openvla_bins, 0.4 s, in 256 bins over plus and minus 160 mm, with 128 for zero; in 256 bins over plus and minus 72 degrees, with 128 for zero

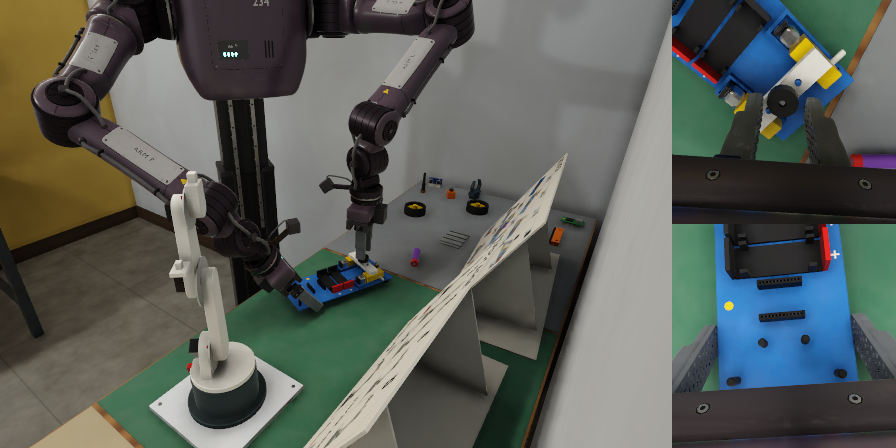R -68 143 875, 53 56 63, 50 40 -77, 99. L 61 57 917, -1 89 45, 36 -42 83, 31. Base. Camera 546, 0 -89 -45

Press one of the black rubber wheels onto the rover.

128 128 128 128 128 128 197 141 105 131 134 96 103 165 128 128 128
